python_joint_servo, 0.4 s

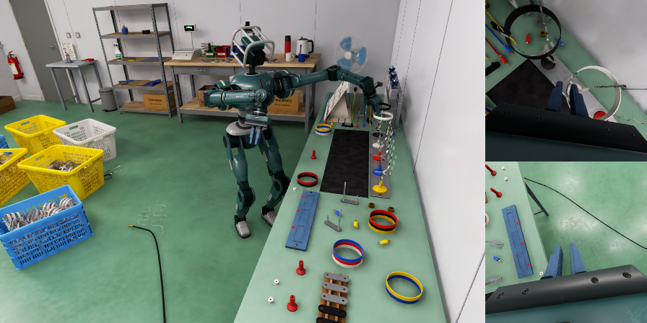R joints 107 30 -97 67 73 -96 83, 630 -286 274, 30 -40 -87, -77 -64 2, 15. L joints 115 64 -115 74 71 -92 89, 498 582 213, 4 50 -87, 99 -14 -4, 15. Torso joints 361. Base. Camera 1835 -843 887, -82 33 -47, 41 91 -6
right.servo_j([1.868, 0.522, -1.697, 1.168, 1.272, -1.672, 1.452])
right.gripper.move(0.015)
left.servo_j([2.000, 1.120, -2.012, 1.298, 1.240, -1.604, 1.549])
left.gripper.move(0.015)
torso.move(0.361)
base.move(0.000, 0.000, 0.000)

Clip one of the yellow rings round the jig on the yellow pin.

left.servo_j([2.034, 1.110, -1.990, 1.279, 1.241, -1.652, 1.516])
